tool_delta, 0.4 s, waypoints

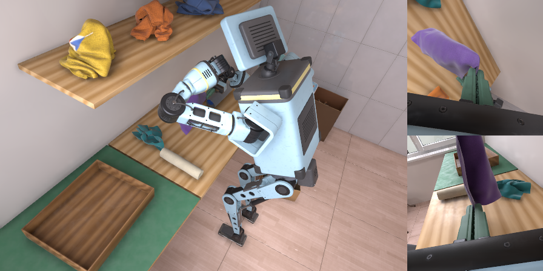R 114 939 1286, -56 32 -77, -81 -2 58, 2. L 64 774 1192, -34 76 56, -4 -60 80, 2. Base. Camera 1149, 7 69 72, 99 -10 0

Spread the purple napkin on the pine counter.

R502522462497471489503 L512501526492491477499 B500500500
